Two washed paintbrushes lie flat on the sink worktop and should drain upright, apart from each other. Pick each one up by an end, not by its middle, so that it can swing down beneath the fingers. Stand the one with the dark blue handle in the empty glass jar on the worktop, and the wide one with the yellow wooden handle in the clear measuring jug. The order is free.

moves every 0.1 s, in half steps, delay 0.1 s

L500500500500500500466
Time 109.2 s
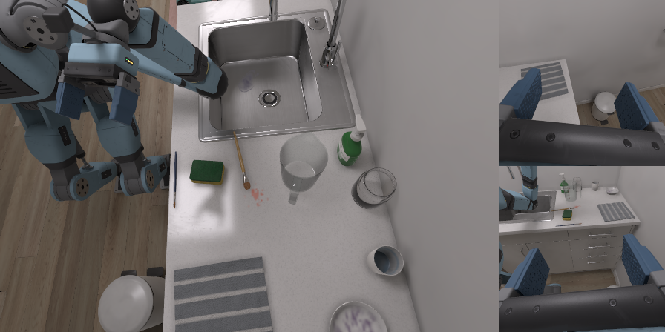C567 R288596303598521499502484401094e189670312 L427589313483531407403512522094e455666393

L499510498504500499500
L499524496510498499500
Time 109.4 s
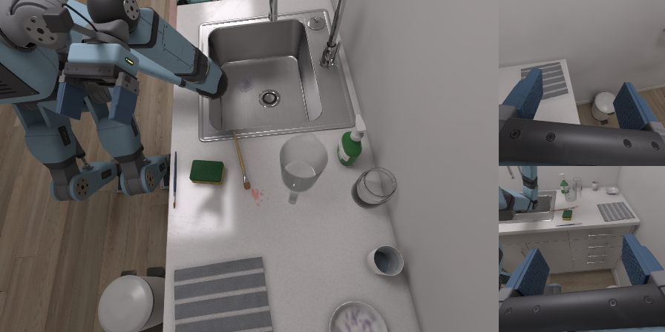C567 R288596303598521499502484401094e189670312 L427590313483532407403512522069e455666394

L500540494518496499500
L502552491525494499500
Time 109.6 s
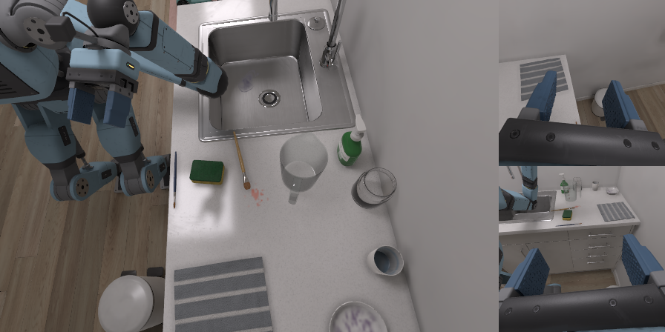C567 R288596303598521499502484401094e189670312 L427594313484539409403511522060e455665395

L502560491531492500500
L500566492535492501500
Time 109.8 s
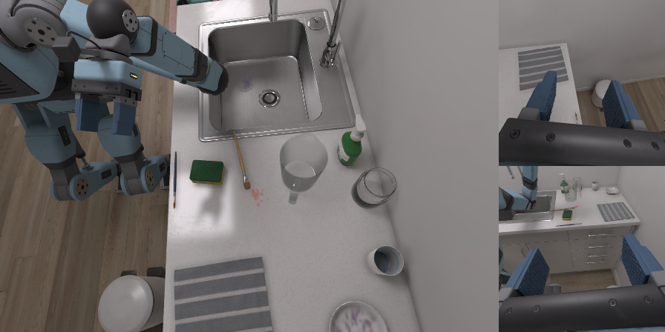C567 R288596303598521499502484401094e189670312 L428601312487549414402508520060e456664398

L499570490537492500500
L501572489537492498500
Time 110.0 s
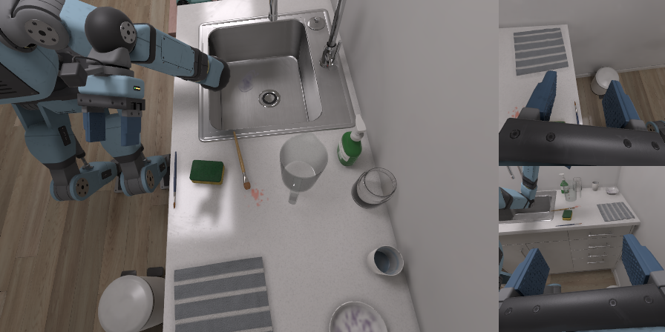C567 R288596303598521499502484401094e189670312 L427609310489561421402505518060e458662400

L502572491537494498500
L500570492537494500500
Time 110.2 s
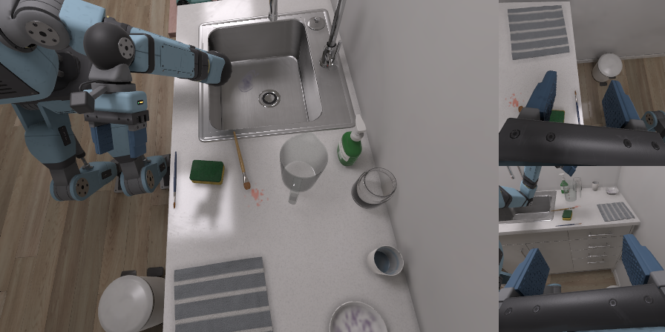C567 R288596303598521499502484401094e189670312 L428617309491571430401504516060e459659402

L500568492537492500500
L500568492537492498500
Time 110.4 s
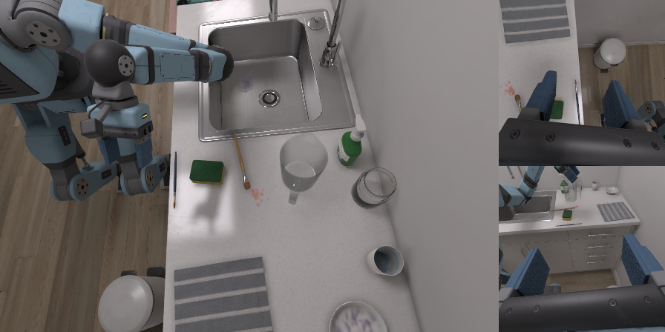C567 R288596303598521499502484401094e189670312 L428625308493581441401501513060e461655403

L500568494535492499500
L500568494535492501500
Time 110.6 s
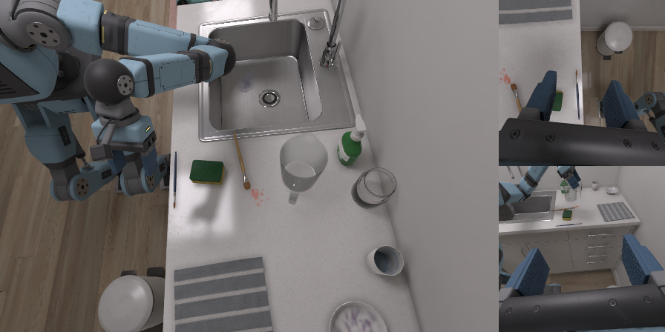C567 R288596303598521499502484401094e189670312 L428633307495588453401500510060e463650404

L500568492537492500500e527428499
L498566492537492498500e527414493
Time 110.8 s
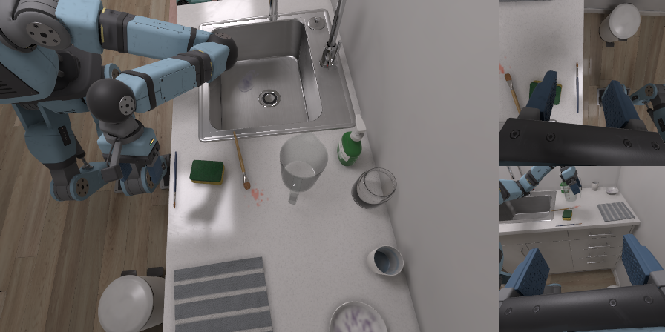C567 R289596303598521498502484401094e189670312 L428640306496594466400499507060e466642404

L498564494535492499500
L498566494535492501500
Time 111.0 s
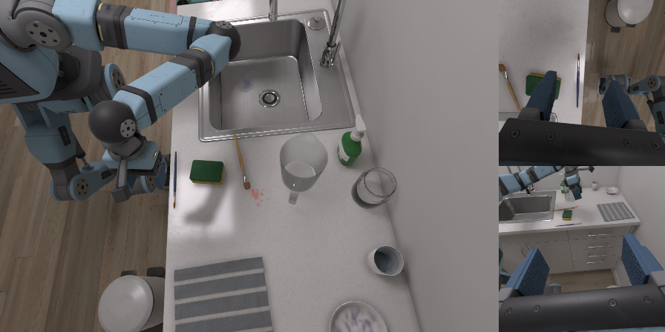C567 R288596303598521498502484401094e189670312 L427648306498598479400498504060e469634402

L501566496537492500500
L500566494537494500500e490530447
